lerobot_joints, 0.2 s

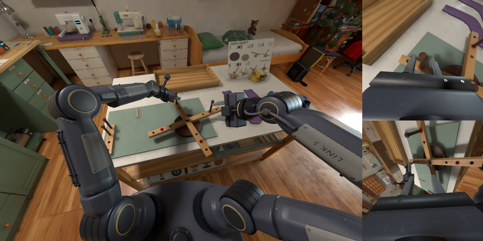R joints -29 -24 -12 124 164 -41 98, 372 -179 268, 62 34 -70, -74 -3 -67, 46. L joints -6 46 13 80 6 21 132, 646 -28 123, 48 -58 -66, -77 -64 0, 34. Torso joints 425. Base. Camera 47 -7 633, 62 -5 -78, -8 -100 0
{"right_j1.pos": -29.4, "right_j2.pos": -23.6, "right_j3.pos": -12.0, "right_j4.pos": 123.8, "right_j5.pos": 164.0, "right_j6.pos": -41.5, "right_j7.pos": 98.3, "right_grip.pos": 41, "left_j1.pos": -6.5, "left_j2.pos": 46.2, "left_j3.pos": 13.4, "left_j4.pos": 80.2, "left_j5.pos": 5.9, "left_j6.pos": 21.3, "left_j7.pos": 132.2, "left_grip.pos": 31, "t1.pos": 425.2, "forward.pos": 0.0, "left.pos": 0.0, "turn_left.pos": 0.0}

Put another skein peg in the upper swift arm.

{"right_j1.pos": -29.3, "right_j2.pos": -23.7, "right_j3.pos": -11.9, "right_j4.pos": 123.8, "right_j5.pos": 164.0, "right_j6.pos": -41.5, "right_j7.pos": 98.3, "right_grip.pos": 41, "left_j1.pos": -5.4, "left_j2.pos": 43.4, "left_j3.pos": 14.0, "left_j4.pos": 82.5, "left_j5.pos": 6.3, "left_j6.pos": 22.0, "left_j7.pos": 131.7, "left_grip.pos": 31, "t1.pos": 425.2, "forward.pos": 0.0, "left.pos": -0.1, "turn_left.pos": 0.0}
